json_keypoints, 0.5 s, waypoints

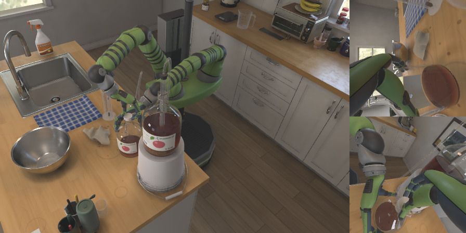R 360 -678 247, 0 -1 -100, 73 68 -1, 38, tips 15 15 146, 23 67 144, 6 68 144. L 353 -663 121, 55 -54 -64, 71 71 1, 118, tips 15 30 139, 23 -112 143, 6 -113 144. Camera 1195 -1095 1125, -55 47 -69, 61 79 5
{"right": {"points": [360.2, -677.6, 366.6, 338.6, -698.0, 246.7, 381.3, -658.6, 246.4], "thumb": [15.2, 14.5, 146.4], "index": [23.4, 67.5, 144.2], "middle": [6.2, 67.7, 144.1]}, "left": {"points": [287.5, -598.6, 198.2, 402.0, -614.3, 121.8, 304.5, -712.2, 120.8], "thumb": [15.5, 30.3, 139.0], "index": [23.2, -111.9, 143.1], "middle": [6.3, -113.2, 143.5]}}

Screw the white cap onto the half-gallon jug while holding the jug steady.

{"right": {"points": [359.4, -676.6, 362.2, 338.0, -676.9, 242.3, 380.5, -676.2, 242.2], "thumb": [16.9, 38.5, 147.4], "index": [21.4, 52.4, 139.2], "middle": [6.2, 59.7, 141.1]}, "left": {"points": [286.7, -599.2, 197.0, 399.0, -617.3, 120.2, 304.9, -711.2, 119.9], "thumb": [17.4, 18.3, 144.0], "index": [22.2, -98.9, 146.1], "middle": [6.0, -106.3, 144.2]}}
